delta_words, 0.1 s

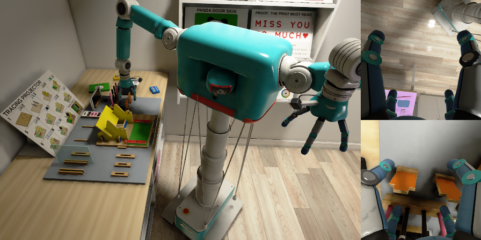R -313 781 1185, 0 100 1, -57 1 -82, 102, tips 0 -58 123, 57 0 123, 0 58 123, -57 0 123. L 361 398 433, 0 100 0, -78 0 62, 126, tips 0 73 123, 73 0 123, 0 -73 123, -73 0 123. Base. Camera 862, 1 63 77, 100 -2 0

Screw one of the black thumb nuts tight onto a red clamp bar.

R left 3 down 9 near 4 tipnear 1 ccw 1 open 1t500500500i500500500m500500500r499500500 L right 0
